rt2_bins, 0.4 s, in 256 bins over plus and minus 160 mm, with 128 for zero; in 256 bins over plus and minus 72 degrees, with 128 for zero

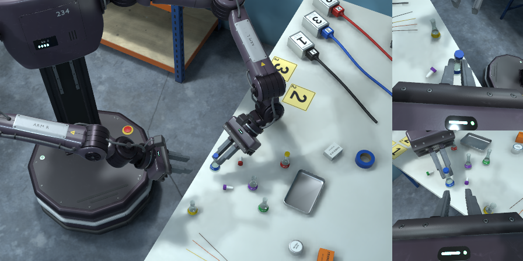R 552 228 127, 14 80 -58, 99 -17 0, 28. L 539 335 76, 16 -80 -58, -98 -19 0, 12. Camera 1343 -44 1527, -52 20 -83, 37 93 -1

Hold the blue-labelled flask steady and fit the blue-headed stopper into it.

0 128 126 127 128 128 128 189 98 186 132 128 128 131 255
